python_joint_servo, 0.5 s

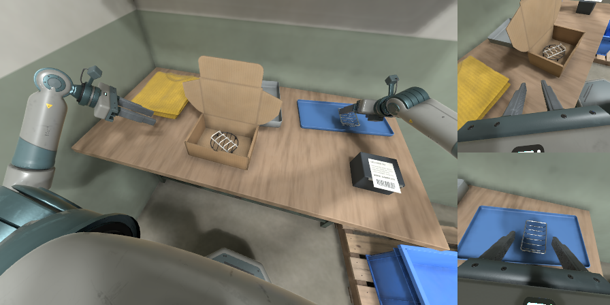R joints 73 39 -78 76 -127 50 35, 880 -284 73, 68 12 -72, 16 -99 -1, 100. L joints -3 52 34 116 -90 92 -32, 488 471 143, 49 -51 -71, -72 -69 0, 41. Torso joints 666. Base. Camera 125 27 583, 56 21 -80, 35 -94 0
right.servo_j([1.267, 0.682, -1.354, 1.324, -2.212, 0.864, 0.617])
right.gripper.move(0.100)
left.servo_j([-0.054, 0.905, 0.589, 2.032, -1.575, 1.606, -0.564])
left.gripper.move(0.041)
torso.move(0.666)
base.move(0.000, 0.000, 0.000)

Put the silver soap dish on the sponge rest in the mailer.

right.servo_j([1.252, 0.662, -1.354, 1.283, -2.233, 0.844, 0.626])
